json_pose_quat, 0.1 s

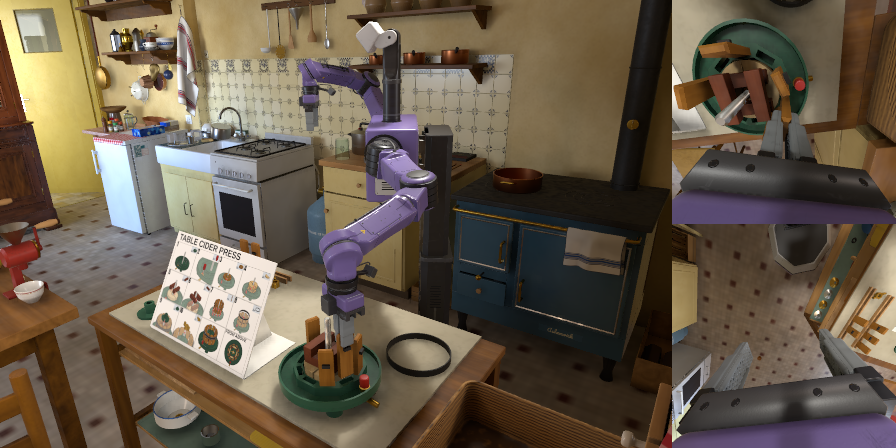R 370 -206 486, 0 0 -100, 0 100 0, 94. L 128 808 185, 0 0 -100, -66 75 0, 11. Base. Camera -3 1705 794, 14 -93 -35, -99 -14 -4
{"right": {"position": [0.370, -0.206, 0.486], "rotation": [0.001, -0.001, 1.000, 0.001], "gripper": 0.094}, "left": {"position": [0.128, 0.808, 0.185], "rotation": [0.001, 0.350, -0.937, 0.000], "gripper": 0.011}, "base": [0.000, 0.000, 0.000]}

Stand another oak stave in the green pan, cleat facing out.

{"left": {"position": [0.127, 0.808, 0.182], "gripper": 0.000}}
